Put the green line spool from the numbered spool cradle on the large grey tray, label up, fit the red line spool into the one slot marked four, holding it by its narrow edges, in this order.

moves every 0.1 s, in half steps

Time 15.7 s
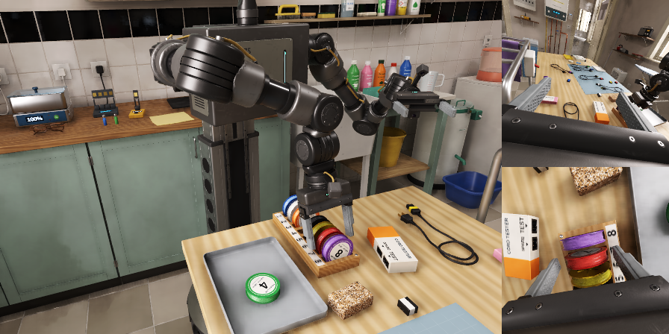C524 R541620403516596479407507464088e482523396 L614562460495507400400498505110e614599575

R500518498
hold
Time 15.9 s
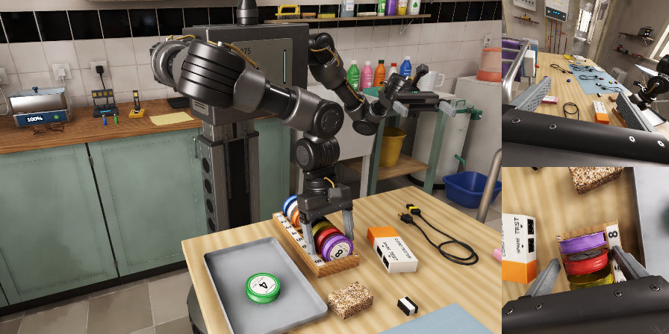C524 R541622402516596479407507464088e482524396 L614562461495507400400498505110e614599575

R500502500500500500475
hold
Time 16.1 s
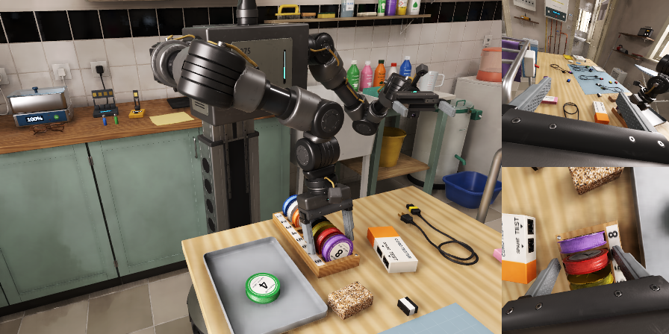C524 R541622402515596478407507464088e482524396 L614562461495507400400498505110e614599575

hold
hold
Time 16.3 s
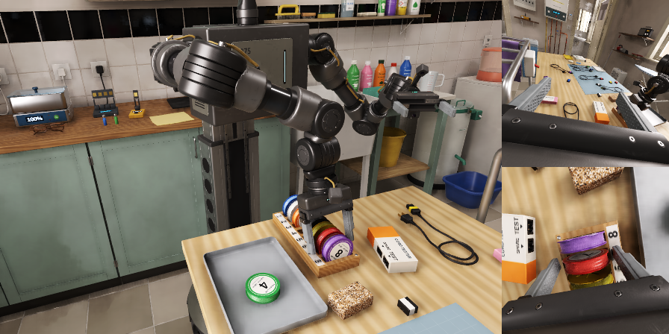C524 R541622402515596478407507464088e482524396 L614562460495507400400498505110e614599575

hold
R500502500
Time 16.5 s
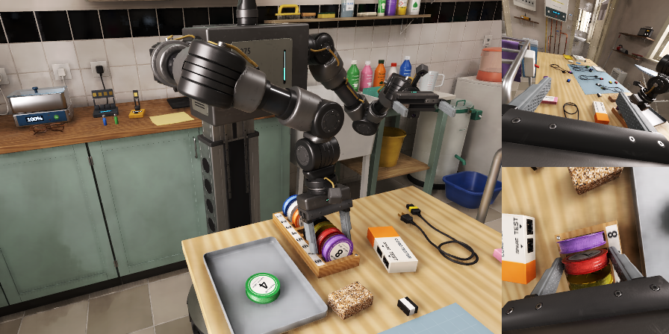C524 R541622402515596478407507464069e482524396 L614562460495507400400498505110e614599575

hold
hold
hold
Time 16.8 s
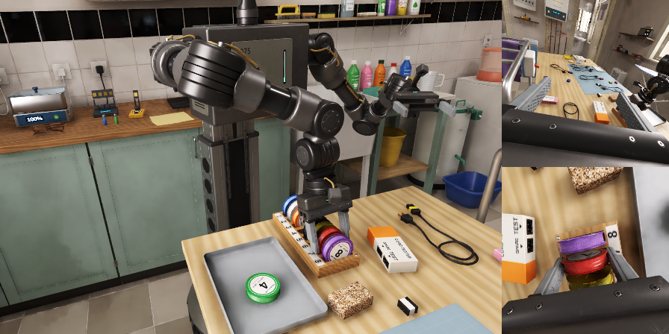C524 R541622402515596478407507464069e482524396 L614562460495507400400498505110e614599575

R500500500500500498490
hold
